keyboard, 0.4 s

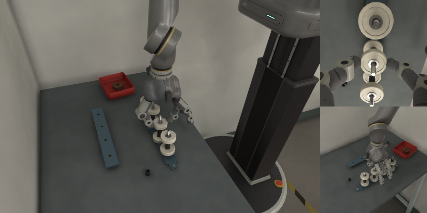R 13 538 584, 0 100 0, 94 0 35, 42, tips 0 -34 175, 30 95 177, 0 31 178, -30 95 176. Base. Camera 629, 2 63 77, 100 -2 0

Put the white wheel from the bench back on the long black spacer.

> f7 x14 thumb 0 -2 0 middle 0 2 0
